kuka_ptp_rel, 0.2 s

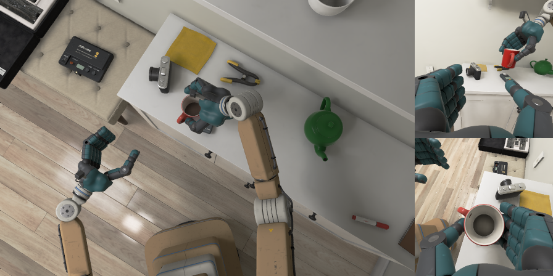R joints 47 25 69 53 -91 43, 708 -206 194, 30 50 -81, 85 -52 -1, 70, tips 0 -49 180, 43 46 183, 14 46 183, -14 46 183, -43 46 183. L joints 15 10 84 87 -47 21, 652 85 153, 65 -75 -8, -75 -66 11, 98, tips 0 65 181, 43 -59 184, 14 -59 184, -14 -59 184, -43 -59 184. Torso joints 552. Camera 439 -185 1289, 14 -3 -99, -24 -97 0

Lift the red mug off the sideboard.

R: PTP_REL {A1 3.50, A2 -4.13, A3 -1.13, A4 -4.66, A5 -0.07, A6 4.31}
R: GRIP(54.8)
L: PTP_REL {A1 2.50, A2 -5.20, A3 -3.43, A4 1.40, A5 1.67, A6 -8.15}
L: GRIP(93.2)
L: SET_thumb({thumb_x 0.0, thumb_y -3.2, thumb_z 1.0})
